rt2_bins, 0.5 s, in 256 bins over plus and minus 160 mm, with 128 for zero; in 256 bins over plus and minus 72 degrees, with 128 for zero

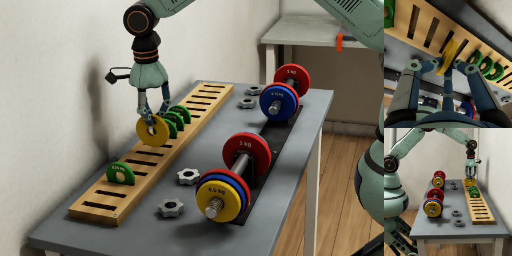R 548 106 121, -1 0 -100, -1 -100 0, 4, tips 0 -19 145, 4 3 145, -5 3 145. Base. Camera 0 1163 635, 35 -84 -42, -93 -36 -6

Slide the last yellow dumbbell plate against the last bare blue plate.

0 78 101 140 128 128 128 204 128 128 128 128 128 128 128 128 128 128 128 128
